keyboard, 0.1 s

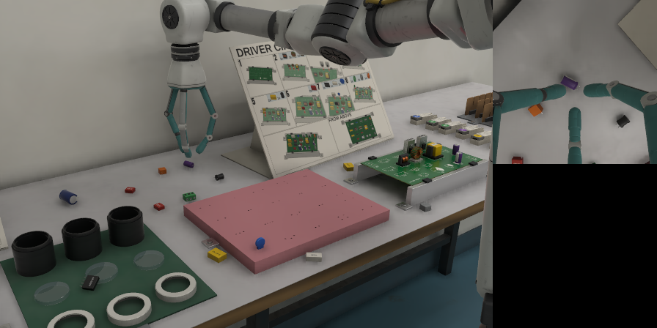R -127 415 1081, 0 100 -1, 80 -1 -60, 24, tips 0 -19 200, 16 9 200, -16 9 200. Base. Camera 457, 0 38 92, 100 0 0

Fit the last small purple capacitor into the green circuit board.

> a2 f3 w3
